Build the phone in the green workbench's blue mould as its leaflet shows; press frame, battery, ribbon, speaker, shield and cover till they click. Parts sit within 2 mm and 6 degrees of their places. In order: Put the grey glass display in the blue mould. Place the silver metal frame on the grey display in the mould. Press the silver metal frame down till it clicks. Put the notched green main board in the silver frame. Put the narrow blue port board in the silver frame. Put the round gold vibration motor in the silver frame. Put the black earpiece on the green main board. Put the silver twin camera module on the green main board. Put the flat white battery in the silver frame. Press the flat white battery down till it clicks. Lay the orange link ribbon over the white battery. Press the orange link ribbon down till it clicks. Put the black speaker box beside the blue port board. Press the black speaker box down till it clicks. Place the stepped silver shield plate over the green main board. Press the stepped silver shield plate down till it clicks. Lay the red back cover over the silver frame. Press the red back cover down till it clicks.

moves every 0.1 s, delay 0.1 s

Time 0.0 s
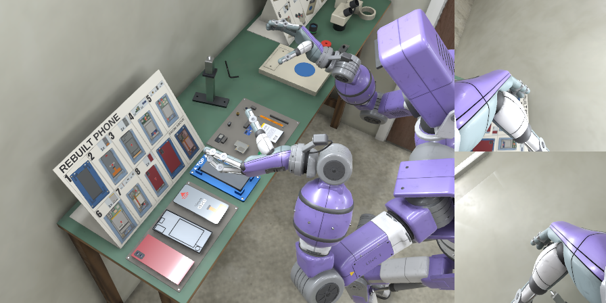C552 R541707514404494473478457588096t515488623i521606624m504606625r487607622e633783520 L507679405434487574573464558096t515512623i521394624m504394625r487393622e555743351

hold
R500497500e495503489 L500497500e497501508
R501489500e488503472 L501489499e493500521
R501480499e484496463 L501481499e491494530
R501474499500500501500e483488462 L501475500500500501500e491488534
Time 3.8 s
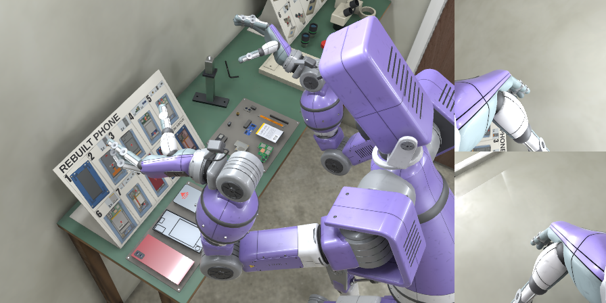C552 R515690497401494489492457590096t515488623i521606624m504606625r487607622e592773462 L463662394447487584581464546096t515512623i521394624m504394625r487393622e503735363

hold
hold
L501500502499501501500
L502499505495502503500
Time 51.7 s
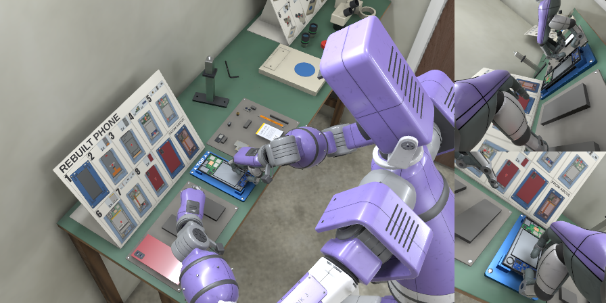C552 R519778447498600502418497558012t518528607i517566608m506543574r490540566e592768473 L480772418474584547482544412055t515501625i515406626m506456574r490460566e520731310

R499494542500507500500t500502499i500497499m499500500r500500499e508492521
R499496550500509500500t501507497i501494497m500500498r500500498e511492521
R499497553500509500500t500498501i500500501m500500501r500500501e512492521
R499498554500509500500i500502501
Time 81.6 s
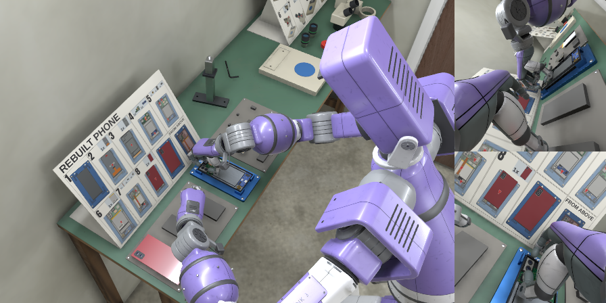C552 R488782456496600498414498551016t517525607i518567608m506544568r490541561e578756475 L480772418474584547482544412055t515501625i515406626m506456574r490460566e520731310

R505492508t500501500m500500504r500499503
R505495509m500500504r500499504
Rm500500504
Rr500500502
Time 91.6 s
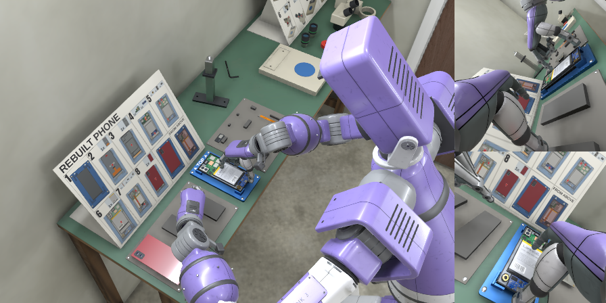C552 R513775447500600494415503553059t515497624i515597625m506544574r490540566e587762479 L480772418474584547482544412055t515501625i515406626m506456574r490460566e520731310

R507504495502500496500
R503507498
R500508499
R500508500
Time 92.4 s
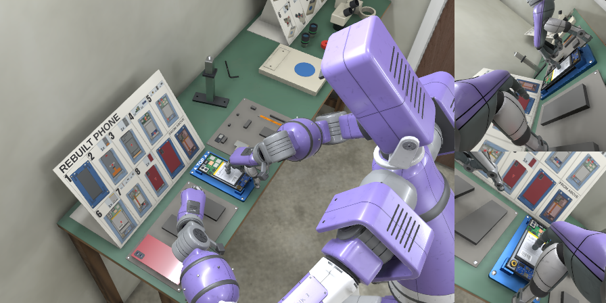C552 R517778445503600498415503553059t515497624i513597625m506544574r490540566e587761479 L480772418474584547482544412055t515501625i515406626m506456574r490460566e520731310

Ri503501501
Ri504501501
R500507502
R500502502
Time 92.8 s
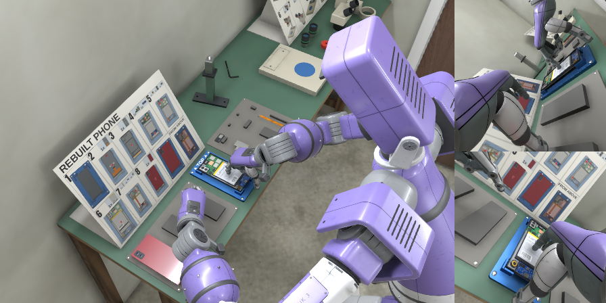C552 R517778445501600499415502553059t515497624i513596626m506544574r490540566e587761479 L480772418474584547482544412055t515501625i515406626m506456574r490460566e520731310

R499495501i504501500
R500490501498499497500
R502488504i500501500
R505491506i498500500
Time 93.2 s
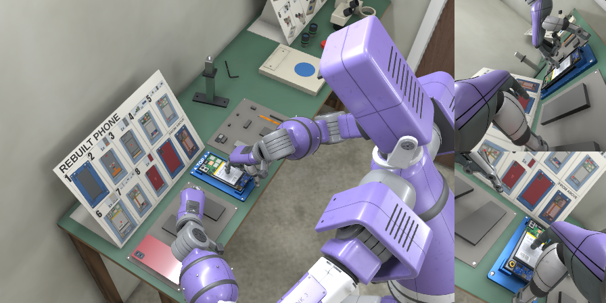C552 R517775445505600497415506553059t515497624i518597626m506544574r490540566e585760479 L480772418475584547482544412055t515501625i515406626m506456574r490460566e520731310

R505493508
R505494508
R503497506
hold
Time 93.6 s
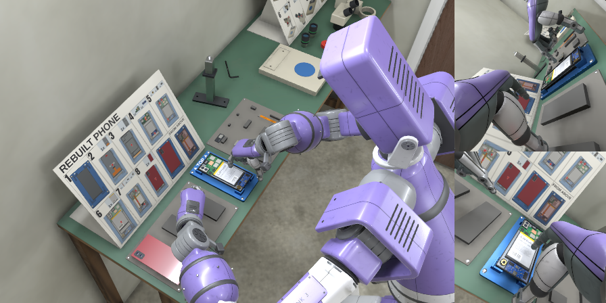C552 R520772448506600497415506553059t515497624i516597626m506544574r490540566e587759482 L480772418474584547482544412055t515501625i515406626m506456574r490460566e520731310

R500500500
hold
R500500502500499500500t500503500i499499499
R502501513500491501500t500507500i499493500
R505502526499482501500t501510495i500490494
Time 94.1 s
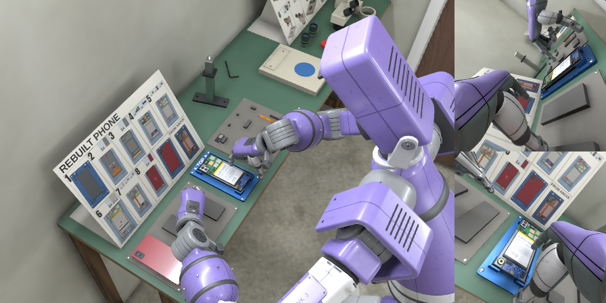C552 R520772449506600497415506552058t515497624i515597626m506544574r490540566e587759482 L480772418474584547482544412055t515501625i515406626m506456574r490460566e520731310

R507502536499476501500t500511488i500489490e538489538
R507502541499473502500t501512483i501489484
R507502541499473502500t501509487i501490487
R508503541499473502500t501511492i501490492
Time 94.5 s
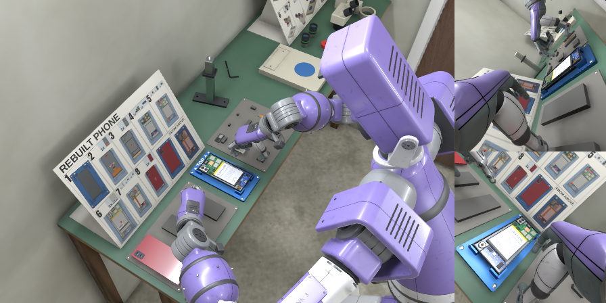C552 R522773465505600498401505516034t516513611i516580613m506544574r490540566e606753499 L480772418474584547482544412055t515501625i515406626m506456574r490460566e520731310

R507502541499473502500t501511497i501490497
R507502542499472502500t501511499i501490500
R507502543500472502500t500503499i500498499
R507502542500473502500t500507497i501492496m500500498r500500498
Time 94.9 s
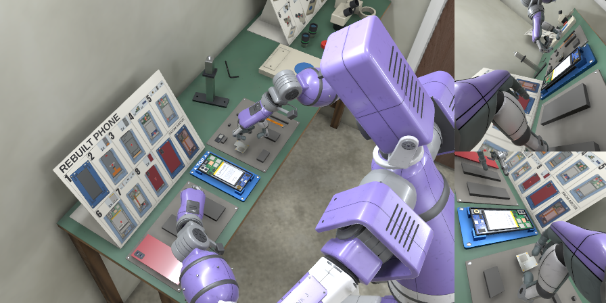C552 R526774484503600499403502474016t517526606i517568608m506544574r490540566e617746507 L480772418475584547482544412055t515501625i515406626m506456574r490460566e520731310

R507502541499473502500t500497500i501496500m500499500r500500501
R508503542499472502500t500500501i500496501m500500501r500500501
R507504541500472502500t501500501
R507504540500472502500t500503501
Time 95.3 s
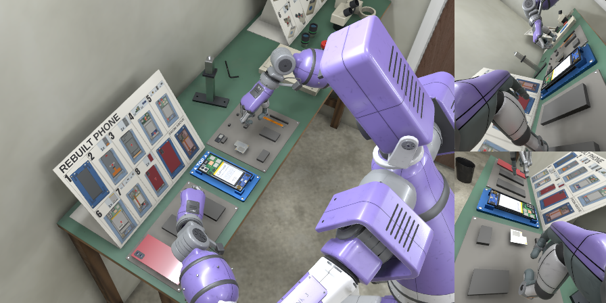C552 R528775500501600498418500442013t517526606i518564607m506543574r490540566e617742509 L480772418474584547482544412055t515501625i515406626m506456574r490460566e520731310

R506506534500475502500t500504499i501495499m500500499r500500499
R505507527501480501500t501512495i503488494m500500497r500500497
R503505516501488500500t500502499i500498499m500500499r500500499
Rt500498501i499505502m500500501r500500501
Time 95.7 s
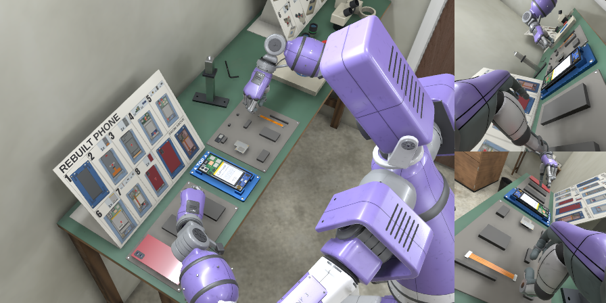C552 R531778516499600498446497416001t518534604i520557604m506544573r490540564e607738509 L480772418474584547482544412055t515501625i515406626m506456574r490460566e520731310

hold
R500500500
R500501500
R502506499
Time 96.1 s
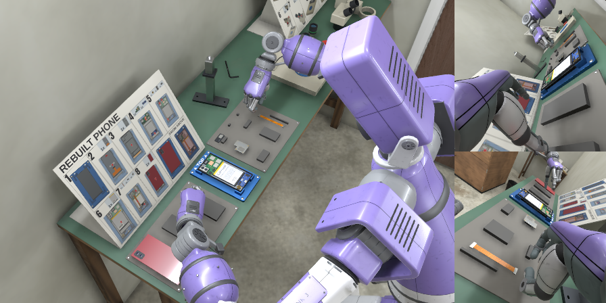C552 R531778516499600498447498415009t518530606i518564608m506544574r490540566e607738509 L480772418474584547482544412055t515501625i515406626m506456574r490460566e520731310

R505512498
R505517498
R504519499
R502517499
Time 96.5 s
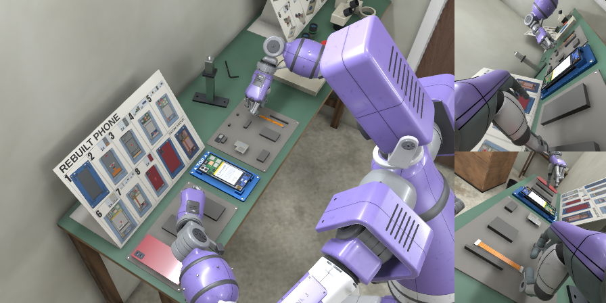C552 R533782515499600498447498415009t518530606i518564608m506544574r490540566e609740509 L480772418474584547482544412055t515501625i515406626m506456574r490460566e520731310

R500512500
R500507500
hold
hold
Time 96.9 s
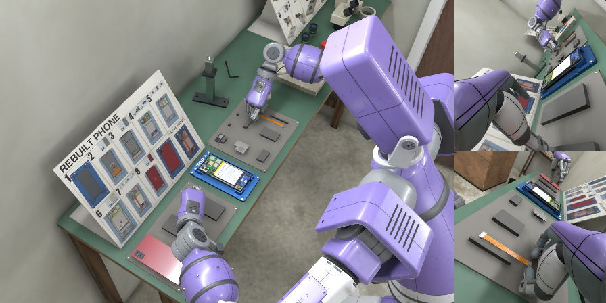C552 R533788515499600498447498415009t518530606i518564608m506544574r490540566e609742508 L480772418475584547482544412055t515501625i515406626m506456574r490460566e520731310

hold
Rt500505500i500495500
hold
Ri501495500
Ri501495500
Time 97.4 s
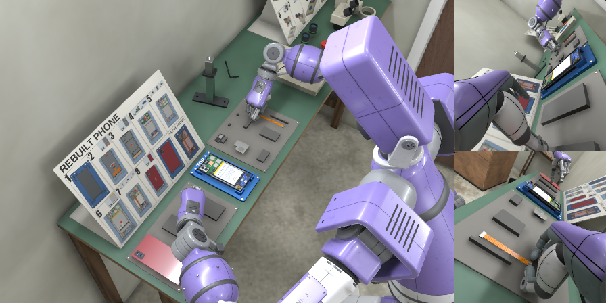C552 R533788515499600498447498415004t518534606i518560608m506544574r490540566e609742508 L480772418474584547482544412055t515501625i515406626m506456574r490460566e520731310

Rt500501500i501495500
Rt500501500i500495500
Rt500499499i500499498
Rt500502498i500497497m500500497r500500497
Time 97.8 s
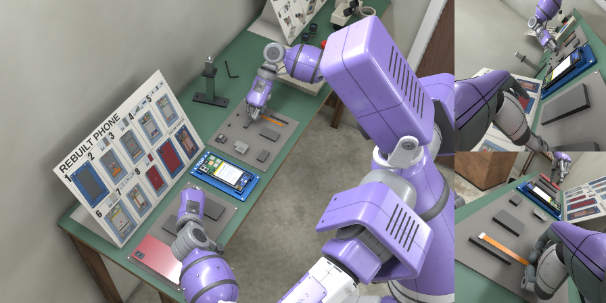C552 R533788515499600498447498415002t517534607i518556609m506544574r490540566e609742508 L480772418474584547482544412055t515501625i515406626m506456574r490460566e520731310

hold
Rt501504498i501496499m500500497r500500497
Rm500500497r500500497
Rm500500497r500500497
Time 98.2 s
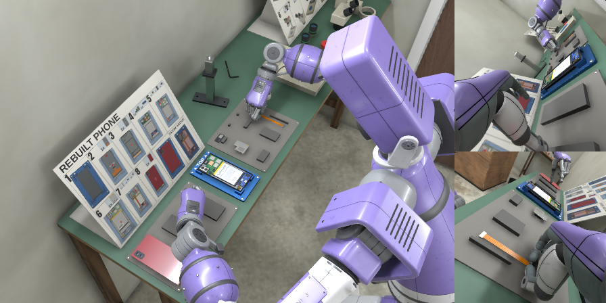C552 R533788515499600498447498415001t518534606i519557608m507544571r490540563e609742508 L480772418474584547482544412055t515501625i515406626m506456574r490460566e520731310

Rm500500497r500500497
R500499500
R500497500m500500497r500501498
R499492499
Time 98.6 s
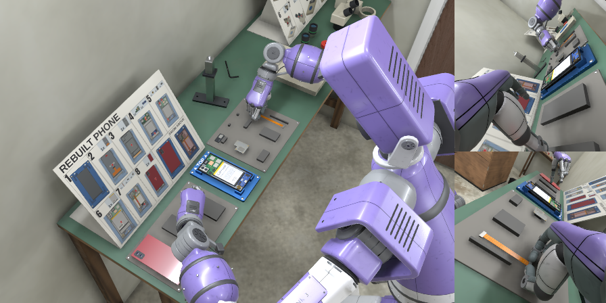C552 R533787515499600498447498415001t518534606i519557609m507544568r490540560e609742508 L480772418474584547482544412055t515501625i515406626m506456574r490460566e520731310

R499488499
R496485494m500501498r500501499
R491483485
R484484475
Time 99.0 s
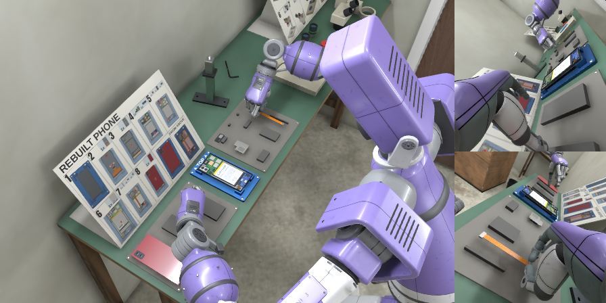C552 R531781512499600498447498415002t518534606i519557609m507545564r490542558e609740509 L480772418474584547482544412055t515501625i515406626m506456574r490460566e520731310

R478488465
R475493459
R474497458e482504492
R474498458
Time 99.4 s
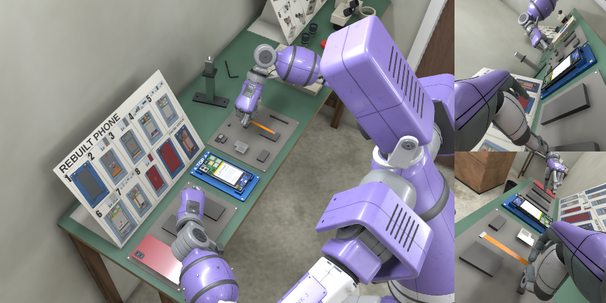C552 R521777496499600498447498415002t518534606i519557609m507545564r490542558e602742506 L480772418475584547482544412055t515501625i515406626m506456574r490460566e520731310

R473498458
R473499458
R473500458
R474501458500499501500
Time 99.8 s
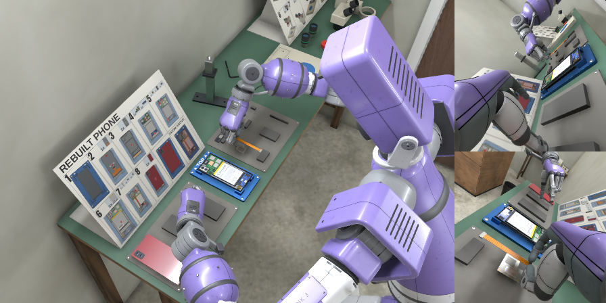C552 R509777477499600498447498415002t518534606i519557609m507545564r490542558e591744499 L480772418474584547482544412055t515501625i515406626m506456574r490460566e520731310

R473502457
R476503461
R478504465
R483507473
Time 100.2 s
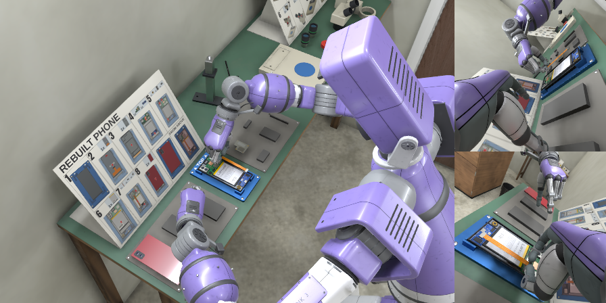C552 R498778460499600498448498415002t518534606i519557609m507545564r490542558e580745490 L480772418474584547482544412055t515501625i515406626m506456574r490460566e520731310

R489510483t499503499i500495497
R495509491
hold
R500501500
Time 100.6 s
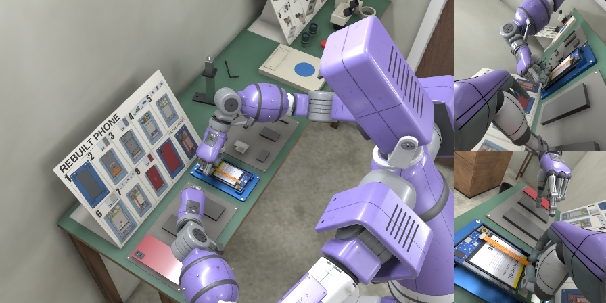C552 R495781455498600498448498415002t517534607i518556608m507545564r490542558e577746487 L480772418474584547482544412055t515501625i515406626m506456574r490460566e520731310

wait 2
R500500500
hold
R500502500500501499500
R500504499
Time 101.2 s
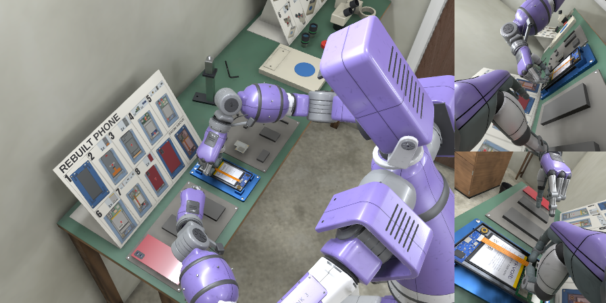C552 R495781455498600498448498415002t517534607i518556608m507545564r490542558e577746487 L480772418474584547482544412055t515501625i515406626m506456574r490460566e520731310

R500503499500501500500
R500501500
hold
hold
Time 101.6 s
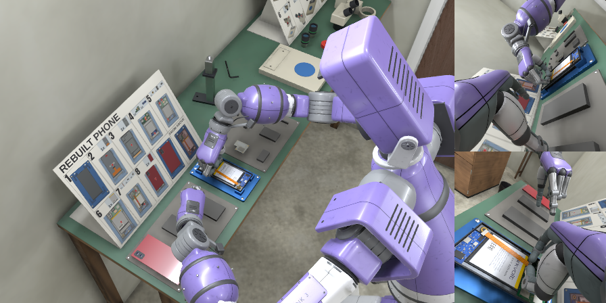C552 R495782455499600498447498415002t517534607i519556608m507545564r490542558e578746487 L480772418474584547482544412055t515501625i515406626m506456574r490460566e520731310

Ri500497498
Rt500501499i500499499
Rt500499500i500501500
Rt500498500
Rt500497500i500502500
